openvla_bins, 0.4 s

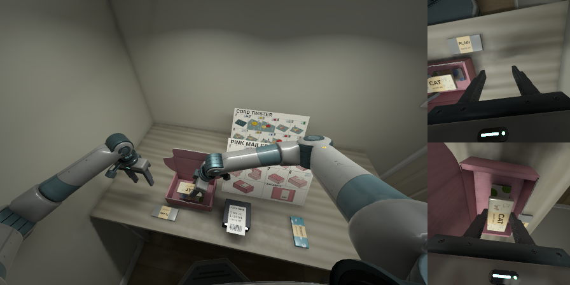R -99 227 766, -40 57 72, -20 72 -67, 57. L -335 186 747, 0 68 73, -98 -14 13, 70. Base. Camera 806, 0 -68 -73

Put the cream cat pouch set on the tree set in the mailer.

128 147 149 129 129 127 108 128 128 128 128 128 128 139 128 128 128
